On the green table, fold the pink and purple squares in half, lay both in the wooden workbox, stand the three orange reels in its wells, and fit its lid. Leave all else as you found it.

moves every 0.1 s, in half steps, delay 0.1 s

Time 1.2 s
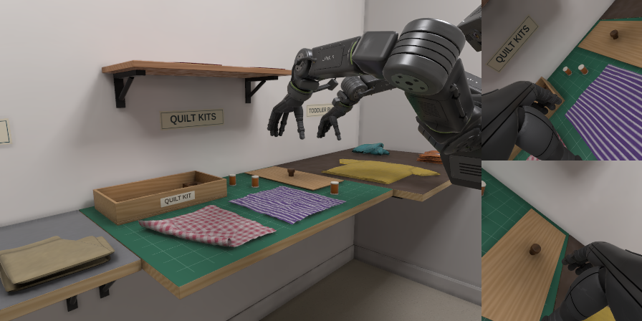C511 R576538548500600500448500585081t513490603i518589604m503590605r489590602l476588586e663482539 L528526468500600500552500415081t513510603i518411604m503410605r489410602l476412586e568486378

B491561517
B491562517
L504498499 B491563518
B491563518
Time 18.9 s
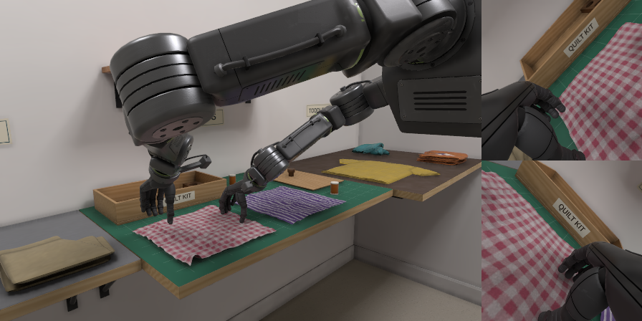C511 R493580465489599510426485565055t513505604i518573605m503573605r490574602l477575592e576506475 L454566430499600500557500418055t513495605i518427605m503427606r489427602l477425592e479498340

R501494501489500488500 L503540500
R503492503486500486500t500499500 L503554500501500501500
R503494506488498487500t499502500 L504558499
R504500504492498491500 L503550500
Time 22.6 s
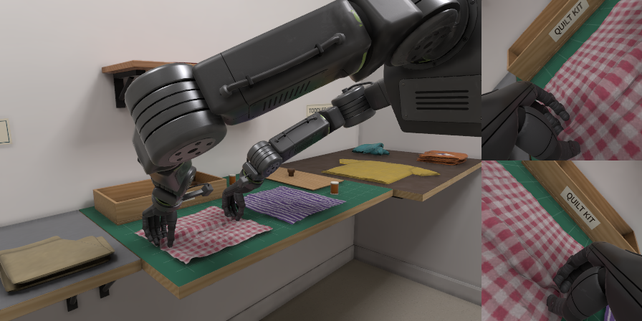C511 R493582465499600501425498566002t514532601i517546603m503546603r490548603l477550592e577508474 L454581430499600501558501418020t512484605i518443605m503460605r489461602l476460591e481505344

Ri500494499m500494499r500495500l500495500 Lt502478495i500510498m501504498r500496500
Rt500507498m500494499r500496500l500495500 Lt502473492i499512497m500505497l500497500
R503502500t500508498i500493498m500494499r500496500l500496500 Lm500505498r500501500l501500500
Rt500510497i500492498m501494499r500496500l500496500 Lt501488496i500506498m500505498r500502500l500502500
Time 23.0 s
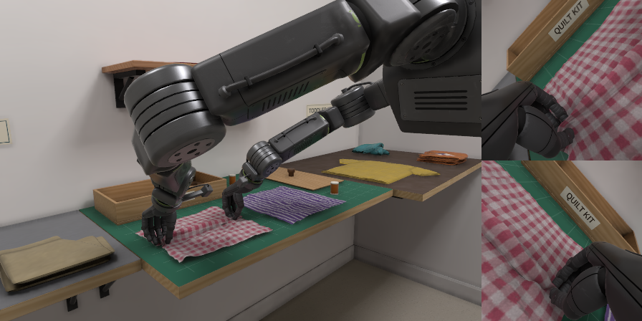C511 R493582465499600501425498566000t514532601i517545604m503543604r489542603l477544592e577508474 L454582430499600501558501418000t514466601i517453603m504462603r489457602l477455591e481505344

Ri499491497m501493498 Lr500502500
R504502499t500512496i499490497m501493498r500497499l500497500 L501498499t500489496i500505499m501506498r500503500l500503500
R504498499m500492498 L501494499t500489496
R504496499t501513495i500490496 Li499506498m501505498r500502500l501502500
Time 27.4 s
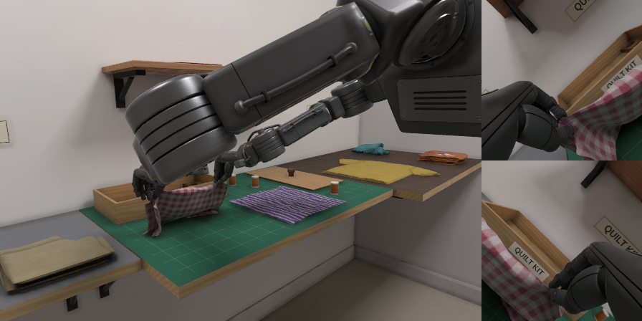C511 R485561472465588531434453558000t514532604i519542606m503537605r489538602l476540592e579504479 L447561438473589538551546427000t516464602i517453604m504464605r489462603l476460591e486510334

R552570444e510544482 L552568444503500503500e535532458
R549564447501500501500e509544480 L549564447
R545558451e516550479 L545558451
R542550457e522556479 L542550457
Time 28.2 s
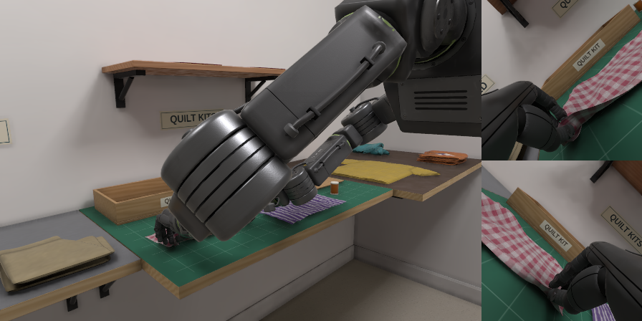C511 R499580457464588531434452558000t514532604i519542606m503537605r489538602l476540592e585521472 L461579423472588539550548428000t516464602i517453604m504464605r489462603l476460591e497518323

hold
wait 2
Rt500511496i498491496m500497498 Lt498495498i500505499
Rt499506498i498496498m500502499r500504501l499504500 Lt498499499i500502499m500497500r500495500l499496501
Rt499497500i499506500m500512500r499513501l499511501 Lt497508501i501496500m499487501r499489500l499488501
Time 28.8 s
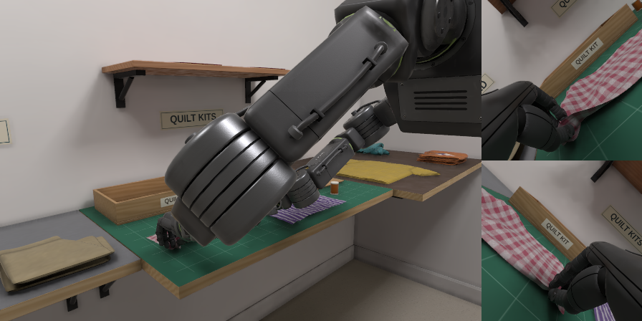C511 R500580457464588531434452558000t514533604i519543606m503537605r489538602l476540592e586521472 L462580422472588539550548428000t516464603i517453605m504464605r489462603l476460591e497518322

Rt499490501i499513500m500516500r500514500l499519501 Lt497513502i501491501m500483502r500484500l500482501
Rt499488501i500516500m500513500r500515501l501513500 Lt497514502m500486500r500489500l501485500
Ri500510500m500510500r501508500 Lt499508501m500490500r501492500l501492499
Ri500503499l501504499 Lr500495500l501497499
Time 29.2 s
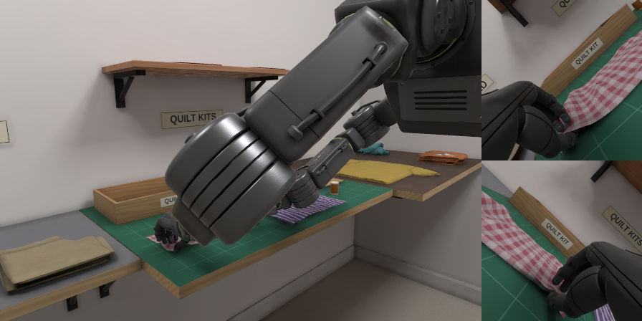C511 R499580457464588531434452558016t513526604i518556606m503553605r489555603l476556593e586521472 L462580422472588539550548428016t513475604i518445606m504448605r489447602l476443593e497518322

Rt499495501i500499500r500501499l501502499 Lt499504501
Rt499494501i500499500 Lr500498500
hold
Rt499493501 Lt499505501
hold
Rt499492501 Lt499506501
Rt499492502 L501500499
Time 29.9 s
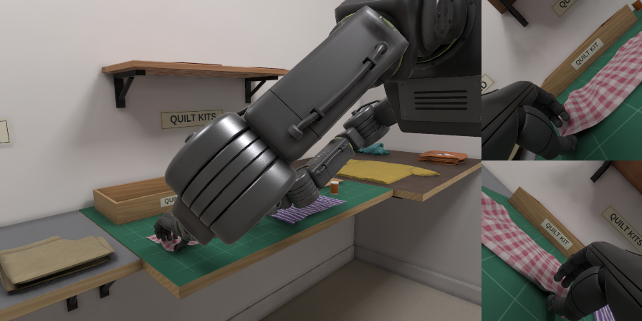C511 R499580457464588531434452558020t513524604i518557605m503557605r489557602l477558592e586521472 L462580422472588539550548428020t513476604i518444606m503443605r489443602l477441592e497518322

R503498497t499488501i500503500m500503500r500503500l500504500 L501498499t499508501i500498500m500498500r500498500l500498500
R506492494t499481501i500509500m500509500r500509500l500509500 L504492496t499515500i500492500m500493500r500493500l500493500
R510484493499500499500t499473499i500514500m500514500r500514500l500514500e510506504 L507482493499500499500t499523499i500487500m500488500r500489500l500489500
R516466490496500496500t500471498i500513500m500513500r500512500l500513500e520508512 L516464490496500496500t500527498i500486500m500486500r500488500l500487500
R523450492494500494500t500475497r500509500e528508518 L523448492493500496500t500522497r500490500
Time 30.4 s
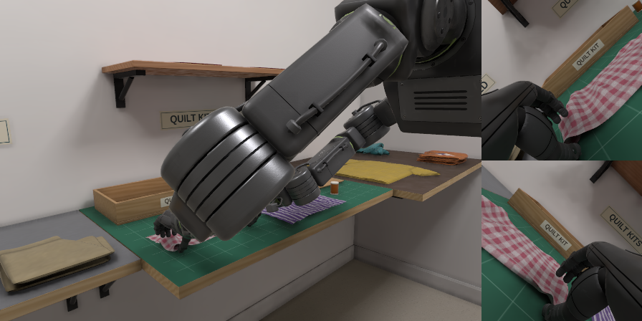C511 R501577456465589531433454558054t512503604i518569606m503570605r489570602l477573592e588522473 L463577421473588538551547428051t512496604i518432606m503432606r489432603l477430592e496515321

R532436505493500493500t500491499r500504500e546514522 L534434506492500494500t500504500
R542430523492500491500t500507501e575538517 L543430525489500494500t500493501l500499500
R553436552492500489500t500512502e587534524 L553436549487500493500t500490502l500499500
R562446576492500489500t500510501 L561448569486502491500
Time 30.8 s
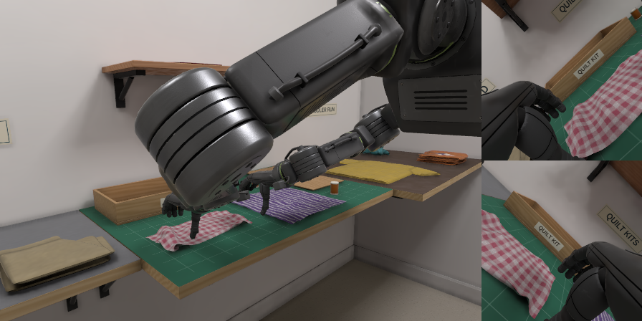C511 R508566459471592526431461561061t512500604i518573605m503573605r489573602l477575592e599527477 L469565425476592532553540425058t512497604i518427606m503427606r489427603l476425592e491508322

R569464592492500489500 L568464585486502488500
R573478596489500488500t500503500 L572478595486502488500
R574490598488500487500e585460557 L573488596485502490500
R576494599488502487500e584454553 L574494598485502490500
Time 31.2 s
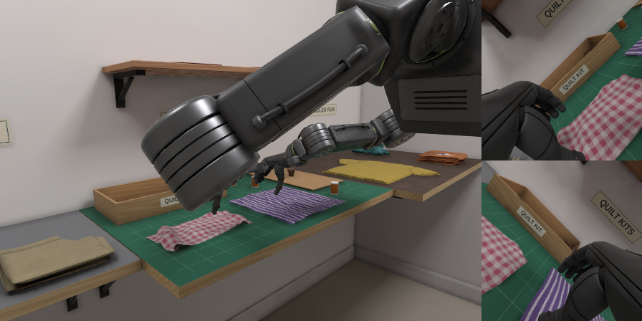C511 R520561476478596519428471563055t512505604i518573605m503573605r489573602l477575592e615522488 L482561441483596524555529422055t512495605i518427606m503427605r489427603l476425592e489517338

R577496601489502486500e584450547 L576496596485500490500
R577496601489502486500e583450540 L574496598485500490500
R577498598488500484500e580450531 L574498598485500490500
R576500599486500486500e574450526 L573498596485500490500
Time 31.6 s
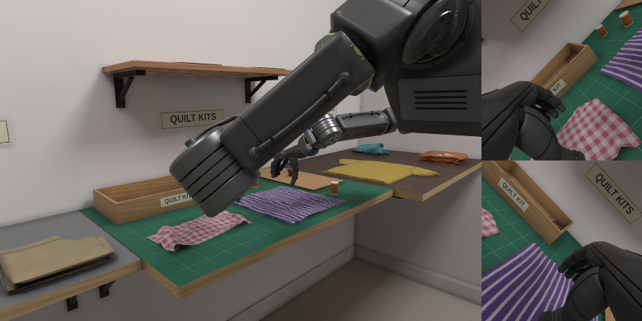C511 R535561494487598512426482565055t512505604i518573605m503573605r489573602l477575592e630513495 L495561459490598514556517419055t512495605i518427606m503427605r489427603l476425592e492526360

R576504599486500486500e569450520 L574502595485500490500
R576508596488500487500 L572508592486502488500
R569514589490502487500 L568516588487502490500
R561522578492502489500 L559520579489500491500
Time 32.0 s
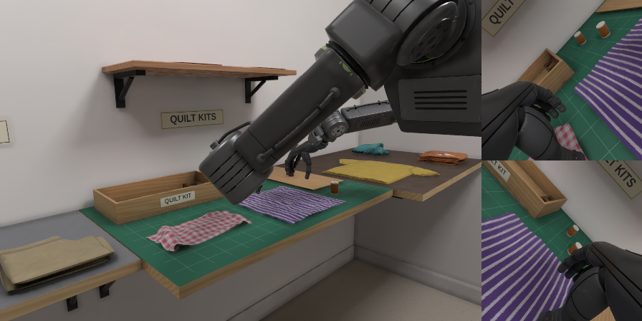C511 R548563512495600504425494566055t512505604i518573605m503573605r489573602l477575592e643505498 L509562476497600504557505418055t512495605i518427606m503427605r489427603l476425592e500528382

R545522559493500490500 L545522559492500494500
R532516539494500494500 L530518537496500496500e526494547
R517508517 L515510516
L504502504
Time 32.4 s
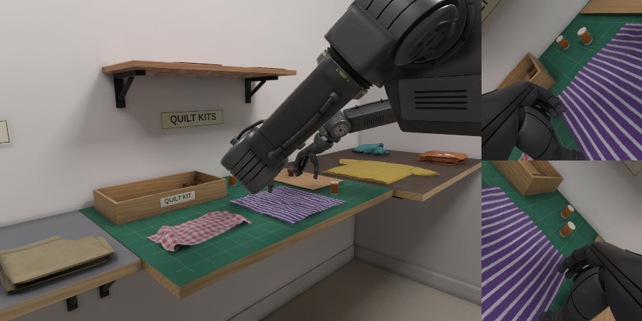C511 R555566520500600500425500566055t512505604i518573605m503573605r489573602l477575592e646503498 L515566485500600500557500418055t512495605i518427606m503427605r489427603l476425592e505528393

L500500497500500500500
hold
hold
hold
hold
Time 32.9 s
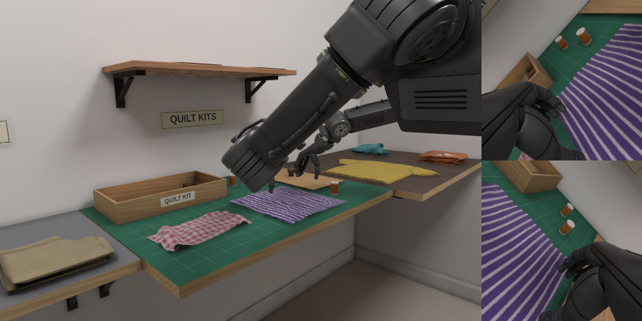C511 R555566520500600500425500567055t512505604i518573605m503573605r489573602l477575592e646503498 L515566485500600499557500418055t512495605i518427606m503427605r489427603l476425592e506527393

R497498497 L499498496
R496498496
L497498497
hold
hold
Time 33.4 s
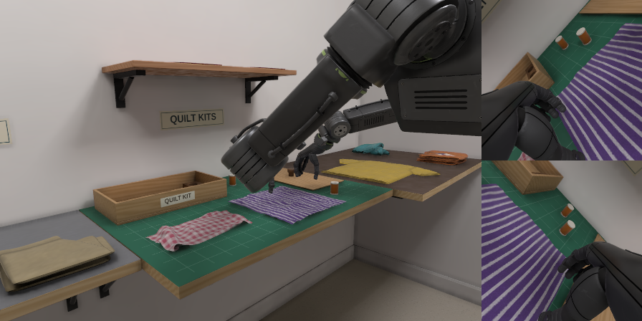C511 R555566520500600500425500566055t512505604i518573605m503573605r489573602l477575592e646503498 L515566485500600500557500418055t512495605i518427606m503427605r489427603l476425592e505527393

hold
R502508496 L500508497
R502522496 L500522497
R500540497501500501500 L502542496503500500500
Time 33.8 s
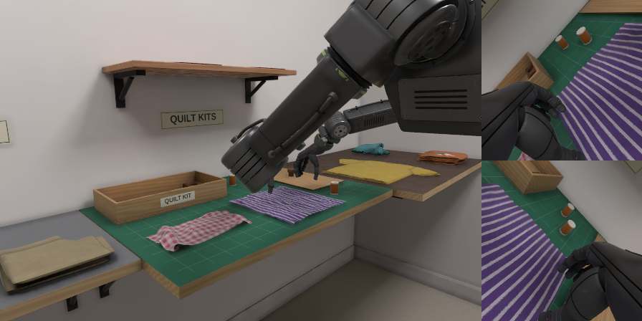C511 R555568520500600500425500567055t512505604i518573605m503573605r489573602l477575592e646504498 L515568485500600499557500418055t512495605i518427606m503427605r489427603l476425592e506528392

R500554497 L502554496
R500558497 L500556497
R500552497 L500550497501500501500
R500538497e487514495 L500538497
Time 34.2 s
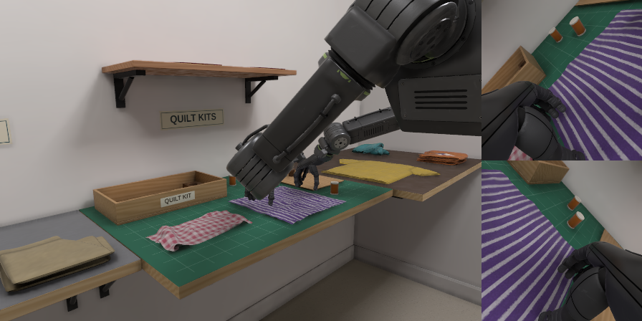C511 R555578520499600500425499566055t512505604i518573605m503573605r489573602l477575592e644508496 L515577485499600501557501418055t512495605i518427606m503427605r489427603l476425592e509531391

R500526497503500500500e490510498 L500528497
R500516497e492506500 L500516497
R500510497 L500508497
R502506496500500500500
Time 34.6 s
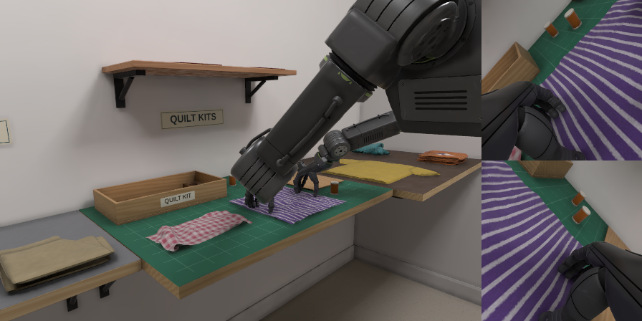C511 R555581520499600501425498566055t512505604i518573605m503573605r489573602l477575592e643509496 L515581484499600501557501418055t512495605i518427606m503427605r489427603l476425592e510532391

hold
hold
Rt501504500i500498500m500497500r500497500l500498500 Lt501498500i500501500m500503500r500502500l500502500
Rt501506500i500495500m500495500r500495500l500496500 Lt500496500i500503500m500505500r500505500l500504500
Rr500495500l500496500 Ll500504500
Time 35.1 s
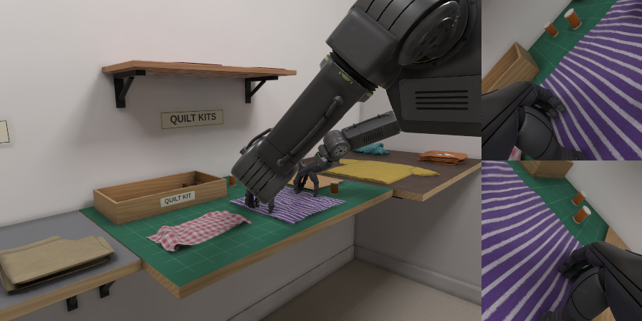C511 R555582520499600501425499566054t512506604i518572605m503573605r489572602l477573592e642509496 L515581484499600501557501418054t512494605i518428606m503427605r489428603l477427592e510532391

Ri500495500m500495500r500495500l500496500 Li500504500m500505500r500505500l500504500
Ri500495500m500495500r500495500l500496500 Lt501496500i500504500m500505500r500505500l500504500
Rt501506500m500495500r500495500l500496500 Lt501495500i500504500m500505500r500505500l500504500
Rt501502500i500495500m500495500r500495500l500496500 Li500505500m500505500r500505500l500504500
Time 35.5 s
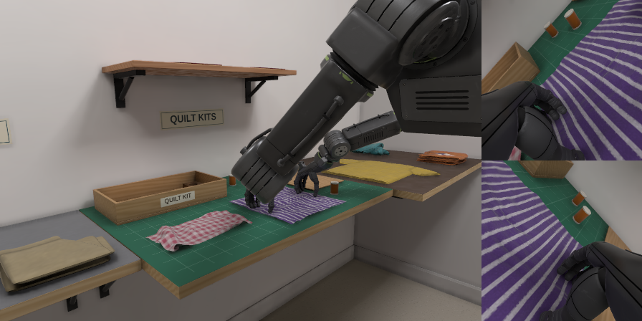C511 R555582520499600501425499566050t512506604i518569606m503568605r489565602l477568592e642509496 L515581484499600501557501418049t512493605i518432606m503431606r489434603l477432592e510532391

Ri500495500m500495500r500495500l500496500 Lt500495500i500506500m500505500r500506500l500504500
Rm500495500r500495500l500496500 Lt500495500i500506500m500506500r500506500l500504500
Ri500495500m500495500r500495500l500496500 Lt500495500i500507500m500506500r500506500l500505500
Ri500495500m500495500r500495500l500496500 Lt500495500i499507500m500506500r500506500l500505500
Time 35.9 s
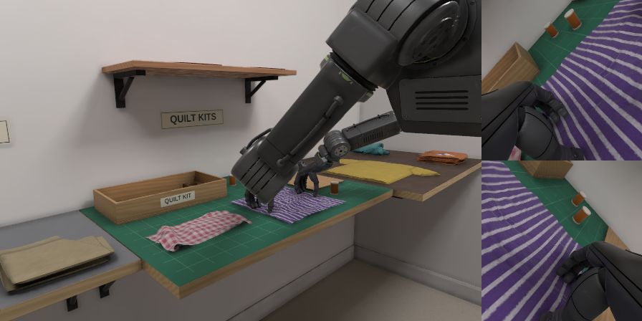C511 R555581520499600501425498566048t512505604i518567606m503565605r489559602l477563592e642509496 L515581485499600501557501418041t512490605i518437606m503436606r489441603l476437592e510532391

Ri500495500m500495500r500495500l500496500 Lt500495500i499508500m500506500r500506500l500505500
Ri500494500m500495500r500495500l500495500 Lt500494500i500509499m500506500r500506500l500505500
Ri500494500m500495500r500495500l500495500 L499504496t500494500i500505499m500506500r500506499l501505500
Ri500493500m500494500r500495500l500495500 Lt500494500m500506500r500506499l501506500
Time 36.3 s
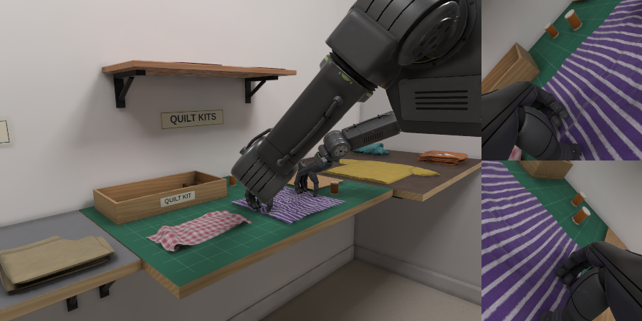C511 R555581520498600502425498566045t512506604i518564606m503562606r489553602l477558592e643510496 L515581485499600501557502418029t512484605i518441606m503444606r489449603l476443592e510532391

Ri500492500m500494500r500495500l500495500 Lt500494500m500506500r500506500l500506500
R503506497i500492499m500494499r500495500l500495500 Lt500494500m500506500r500505500l500506500
Ri500496499m500494500r500494500l500495500 L499504499t500493500m500506500r500505500l500506500
Rm500494500r500494500l500494500 Lt500491499m500507499r500505500l500506500
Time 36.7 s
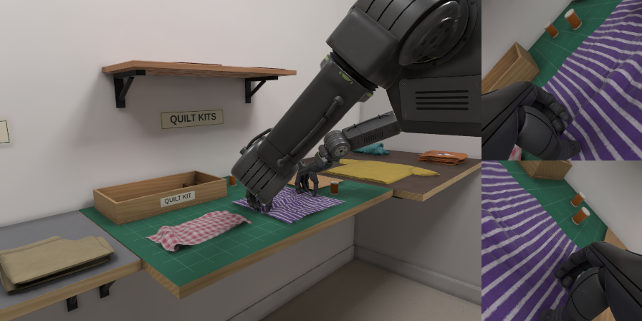C511 R555581520498600502425497566039t512508604i518562606m503556605r489547602l477551592e643510496 L515581484499600501557501418023t513482605i518444606m503450606r489455602l477451592e510532391

Rm500495500r500494500l500494500 Lt500496499m500507499r500505500l500506500
Rt500507500i500497499m500498499r500502500l500501500 Lm500506499r500504500l500506500
Rt501515499i500493498m500496498r500508500l500505500 Lm500505500l500505500
Rt501523497i499490498m501494498r500508500 Lt500494500i500501500m500501500r500498500l500502500
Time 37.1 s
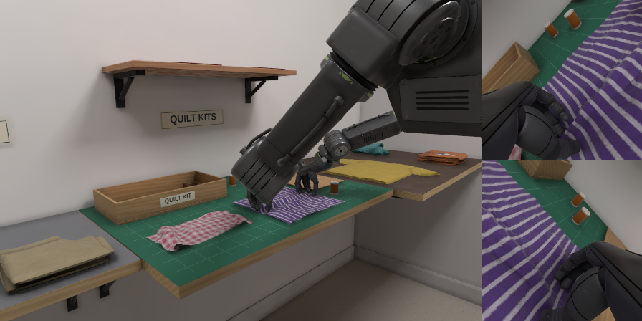C511 R555581520499600502425498566034t513509604i518558605m503554605r489543602l477547592e642510496 L515581484499600501557501418018t513482605i518444606m503458605r489461602l476458592e510532391

Rt502525496i499490498m501494498r500504500l500502500 Lt501486498i500505499m500501499r500496500l501496499
Rt502522495i500492498m500494499r500499500l500498500 Lt502479495i499510498m500503498l501496499
Rt501514496i500493498m500494499r500496500l500495500 Lt503474491i499512496m501505497r500499500l500498500
Rt500508498i500494499m500494500r500495500l500495500 Lt502480493i500510497m501505498r500501500l500501500
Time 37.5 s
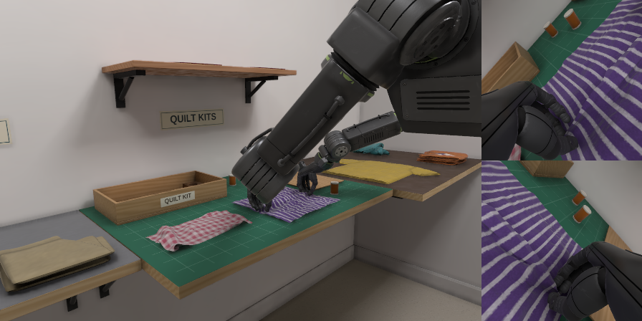C511 R555582520499600501425499566001t514533600i517546603m504546603r489549603l476550592e642510496 L515581484499600501557501418000t514469603i517451604m503461604r489458602l477456591e510532391

Rt500506499i500494499m500495500r500495500l501495500 Lm500505498r500502500
Rt500507498i500494499m500495500r500496499 Lm500505498
R502498496t500509497i500492498m500494499r500495499l500496500 L500496497t500486494i499506498m500506498r500502500l500502500
R502496496t500510497i499491498l500496500 L500494497
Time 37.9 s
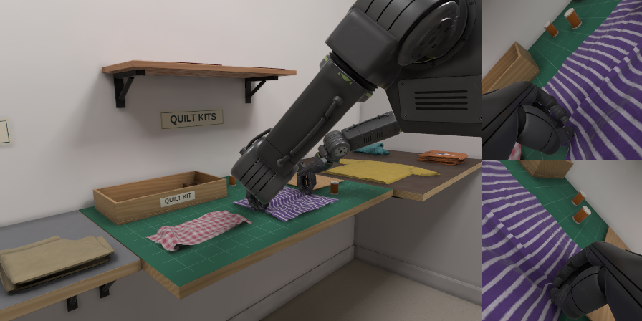C511 R555582520499600501425498566000t514533601i518545604m503542604r489542602l477544592e643510496 L515581484499600501557501418000t515465602i518453604m503462604r489460602l477458591e510532391

Rt500511496i499491497m500494498r500496500 Li499507498m501506498r500502500
Rt501512495i499490496m501494498l500497499 Lt500486494l500502500
Rt501513495i499489496m501494498 Li500508497l500501500
R500498497
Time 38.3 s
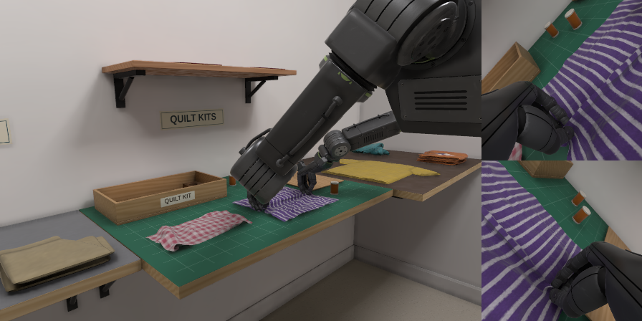C511 R555581520499600501425498566000t514532602i517544604m504540604r489538602l477540592e643509496 L515581484499600501557501418000t515466603i517454604m504463605r489461602l477460592e509532391

Rt501514495 Lt500485494
Ri500489496m500494498
R501498499 L500496497t500486494i499507497
R503492500t501513495 L499490499501500501500t500488495i499507498m500505497
R501484501501500501500t501513496i501490497 L496484498t499489495
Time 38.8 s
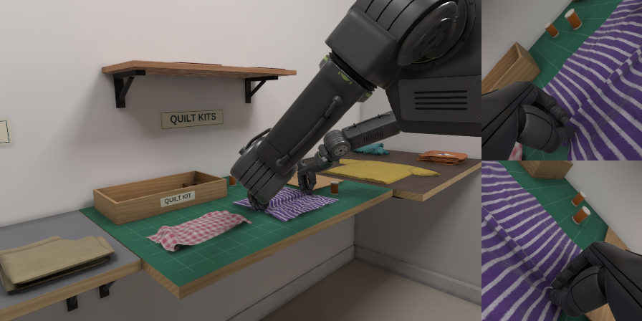C511 R555581520499600501425499566000t513531603i516544605m504538605r489538602l477539591e643509496 L515581484499600501557501418000t515465603i517453604m504462605r489462602l477460592e509532391

R501472504503500503500t501512496 L494474497504500502500t499490496i500506498m500504497
R500464506504500504500 L492466497506500503500
R497460503504500504500 L494460500506500503500m500504498
R493460501504500504500t500512496 L498462504506500503500t499491497e489486505
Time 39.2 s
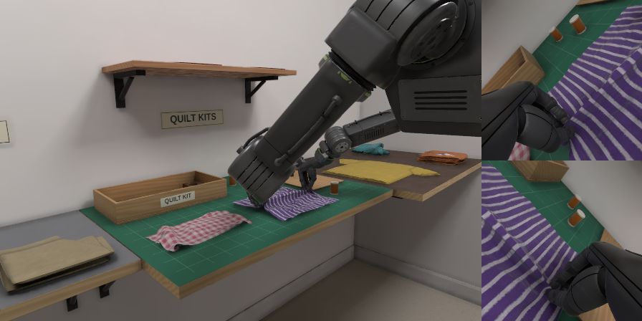C511 R555576521497600502425496566000t514531603i518543606m504538605r489538602l477539591e645507497 L514576485497600503557504418000t516465603i517453605m504463605r489462602l477460592e508531390

R492464497504500504500 L501466507504500504500
R489472494504500504500 L505472509504500504500
R490482493m500496498 L506482506
Rt500511496
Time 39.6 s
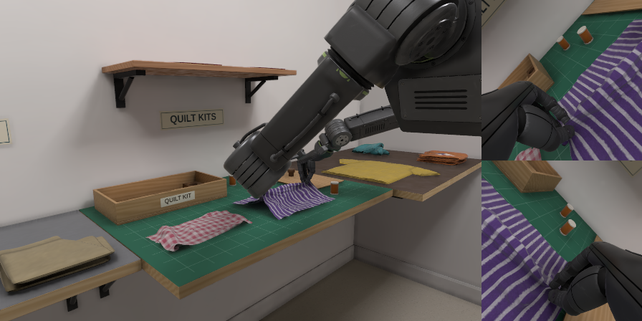C511 R553571521494600505426493566000t514531604i518543606m504538606r489538602l477539591e645506497 L514570486495600506557508418000t516464603i518453605m503463605r489462602l477460592e507529392

hold
hold
R496488501503500503500 L494488503503500500500
R490474510506500506500 L490474510507500504500t498492497
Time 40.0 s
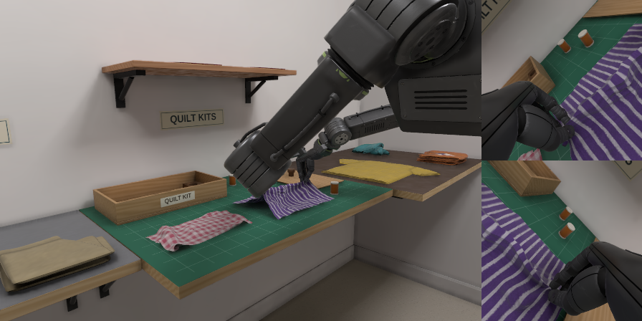C511 R553570521494600505426492566000t514531604i518543606m503538606r489538602l477539591e645506497 L514569487495600507557508418000t516464603i518453605m503463605r489462602l477460592e507529392

R480450522511500512500 L477450522513500507500
R468430533515500516500 L468430533517500512500
R459418544518500519500 L457416544522500515500
R452416551519500523500 L454416550525500517500
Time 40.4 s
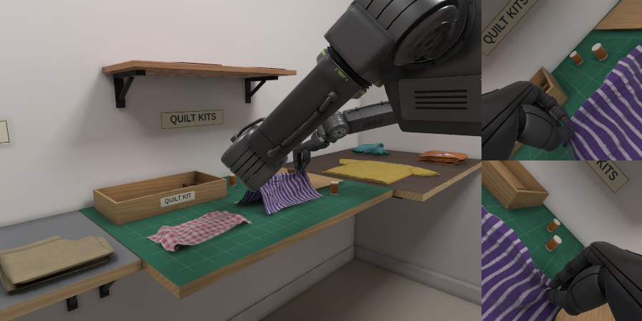C511 R547559527485598514427480565000t514531604i518543606m503538606r489538602l477539591e645504498 L509558493488598516556520419000t516464603i518453605m503463605r489462602l477460592e505526394

R449430554519500523500e474494508 L449430554526500519500
R452450551519500523500e472502505 L452452551525500517500
R473484529518500519500 L473484529522500515500
R497512503517500517500 L496512501520500512500
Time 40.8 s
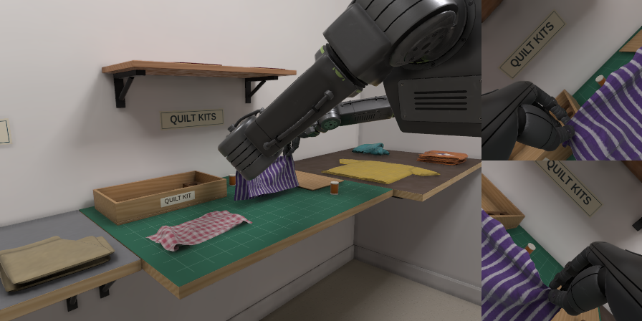C511 R539549537472593524431463562000t514531604i518543606m503538606r489538602l477539591e641504499 L500549503478593531553537424000t516464603i518453605m503463605r489462602l477460592e504523397

R526538469512500513500 L525540468515500510500e508532465
R546554447510500510500 L545556446511500509500
R555564436 L554566435507500504500
R555570436504500504500 L554570435506500503500
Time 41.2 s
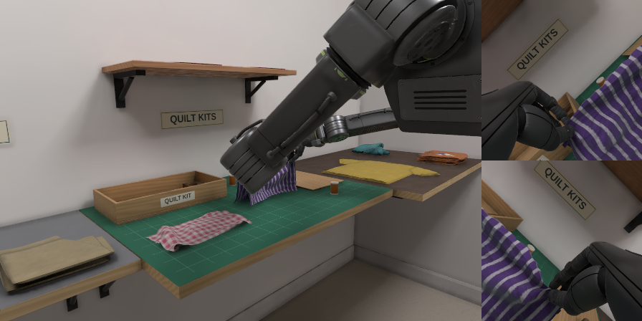C511 R545558530466589530433454559000t514531604i518543606m503538606r489538602l477539591e649511494 L506557496473589538550546427000t516464603i518453605m503463605r489462602l477460592e506530389

R551570440503500503500 L551570440
R548570443503500503500 L548570443e522536457
R545564446 L546564444501500501500e521530461
R542558449 L545558449e521526464
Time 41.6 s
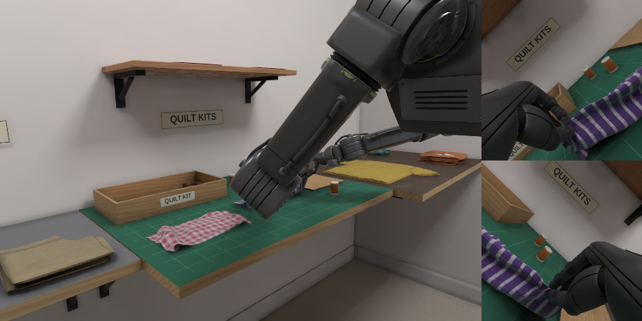C511 R554571520464588532434452558000t514531604i518543606m503538606r489538602l477539591e656518487 L515570485473588539550548428000t516464603i518453605m503463605r489462602l477460592e510537380

R539550454 L539550454
R533542460 L532542461
R525530471 L525530471
R516520479 L516520479
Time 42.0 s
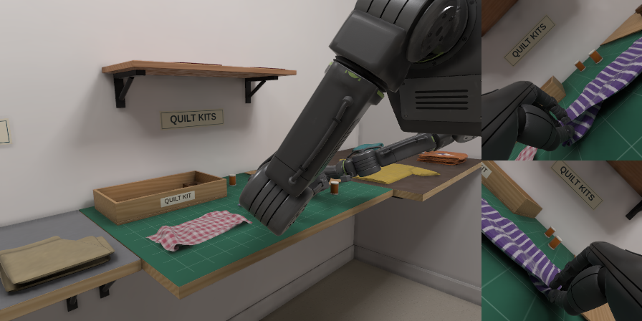C511 R560579513464588532434452558000t514531604i518543606m503538606r489538602l477539591e660521482 L522578478472588539550548428000t516464603i518453605m503463605r489462602l477460592e514541375

R509510489e501500499 L509510489
hold
hold
hold
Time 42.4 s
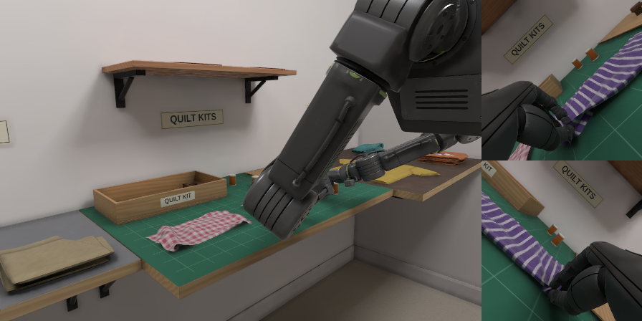C511 R561580511464588532434452558000t514531604i518543606m503538606r489538602l477539591e661521482 L523580477472588539550548428000t516464603i518453605m503463605r489462602l477460592e515542374

Rl500501500 Li500506498m500502498
Rt500506498i499497499m500501499r500505501l499505501 Lt498497498i500502499m500497499r500496500l499496501
Rt499498500i499506500m500511501r500509501l499512501 Lt497507501i500496500m500487501r500491500l499489501
Rt499491501i499513500m500514500r499515500l500516501 Lt497513501i500491500m500483501r500484500l499484501
Rt499490501i500515500m500515500r500514500l501513500 Lt497514502i500491501r500488500l501484500
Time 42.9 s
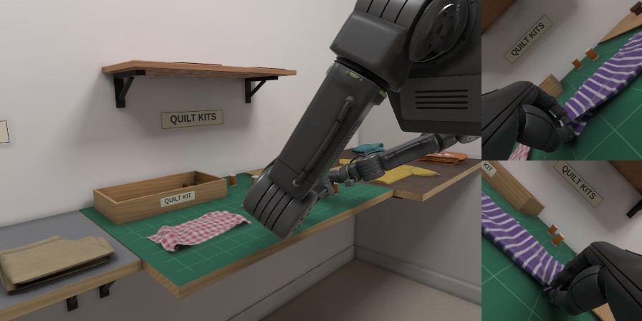C511 R561580511464588532434452558005t513529604i517547606m503547606r489547603l476550592e661521482 L523580477472588539550548428006t514469604i518449605m503453605r489453602l475450593e515542374

Ri500510500 Lt499509501m500490500r501492500l501491499
Rr501505500l501504499 Lm500495500r500495500
Rt500495501
Rt500494501i500499500 L500500497t500503500
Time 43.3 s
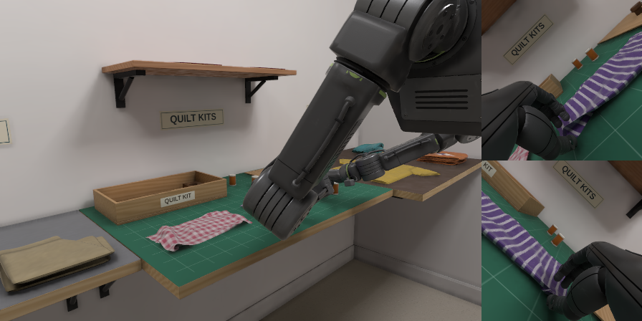C511 R561580511464588532434452558019t513525604i517557606m503556606r489557602l477558592e661521482 L523580477472588539550548428020t513476604i518443606m503443605r489444602l476442592e515542374

Lt500504501r500499500
Rt499493501
Rt499492501 Lt500504501
Lt500505501
Rt499492502
Rt500491502 L500500497
Lt500506501
R502500496 L500498497
R503494494t499490501 L503492494499500499500
R507484490499500499500 L506482492t499507501
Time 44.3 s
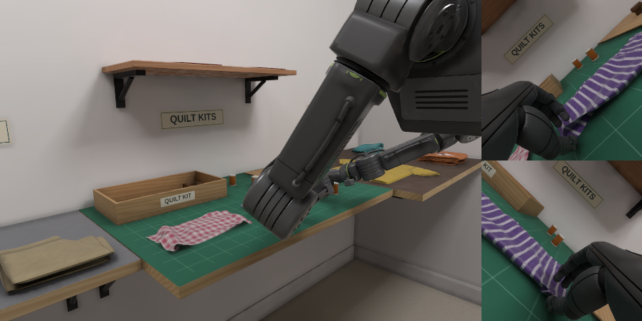C511 R561580511464588532434452558020t513524604i517556606m503556606r489557602l477559591e661520482 L523579477472588539550548428021t513477604i518443606m503443605r489443602l476441592e514542374

R510464485497500497500 L512462486497500497500
R513444482496500496500t500497500 L514444483496500496500t500499500e484492498
R513428482496500496500t501505500 L514428483494500497500t500496499e486494500
R512422486496500496500t501506500 L510424485494500497500e503502497
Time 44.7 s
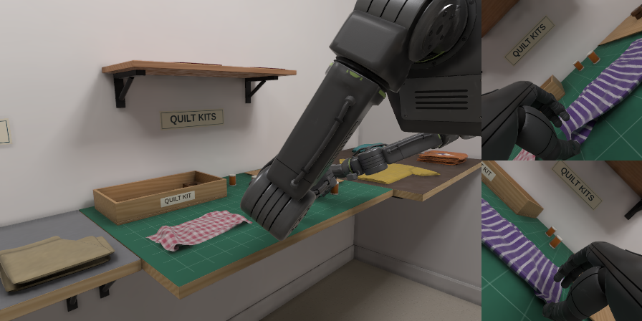C511 R563573509466589530433455559028t512515605i517556606m503556606r489557602l477559591e665515484 L525572475474589537551545427026t512482605i518443606m503443605r489443602l476441592e512541373

R507432490t501506500 L507434490e517512495
R503448494t500503499 L503450494t500499500e524514493
R502472496 L502472496e518510496
hold
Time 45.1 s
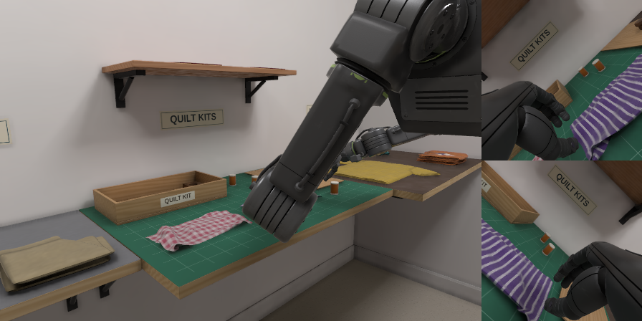C511 R565561508467590529433457560022t513522605i517556606m503556606r489557602l477559591e667509487 L526561473475590535551543426023t513478604i518443606m503443605r489443602l476441592e516543372

hold
hold
B501500500
B507505500
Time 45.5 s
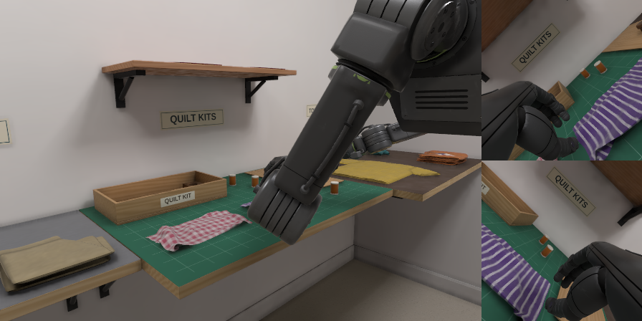C511 R565561508467590529433456560022t513522604i517556606m503556606r489557602l477559591e667509487 L526560473475590535551543426023t513478605i518443606m503443605r489443602l476441592e516543372

R499498499 B519513500
B531521499
B540527499
B544531500
